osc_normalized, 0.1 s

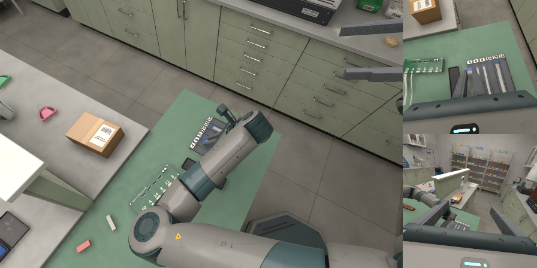R 502 76 491, 47 83 -29, 87 -48 2, 128. L 534 368 115, 36 33 -87, 67 -74 0, 14. Camera 216 501 816, 45 -15 -88, -27 -96 3

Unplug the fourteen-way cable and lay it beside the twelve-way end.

[0.000, 0.000, 0.000, 0.000, 0.000, 0.000, -1.00, 0.090, -0.100, -0.002, 0.004, -0.007, 0.012, 0.93]
